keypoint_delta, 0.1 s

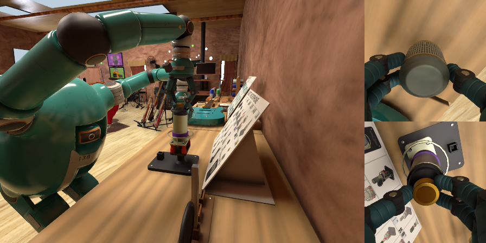R -6 95 599, -2 100 0, -87 -2 50, 21, tips 0 -21 144, 12 18 145, -12 18 145. L 0 232 964, 0 100 0, -98 0 -19, 43, tips 0 31 145, 12 -30 146, -12 -30 147. Base. Camera 328, 0 26 97, 100 1 0

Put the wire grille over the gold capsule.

R500498499505500497497500502t500498500i500503500m500503500 L489463456515500501486500497t500491498i500506499m500507499 B500500500
